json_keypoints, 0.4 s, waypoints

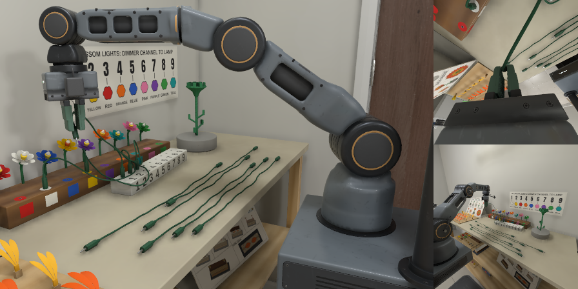R 603 204 210, -6 4 -100, -59 -81 0, 10. Base. Camera 51 790 366, 37 -89 -25, -92 -38 0
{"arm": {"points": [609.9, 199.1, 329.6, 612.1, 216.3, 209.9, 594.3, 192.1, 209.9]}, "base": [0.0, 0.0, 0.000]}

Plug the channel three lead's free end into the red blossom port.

{"arm": {"points": [622.4, 250.1, 292.0, 666.5, 250.0, 179.9, 661.8, 230.1, 179.9]}}
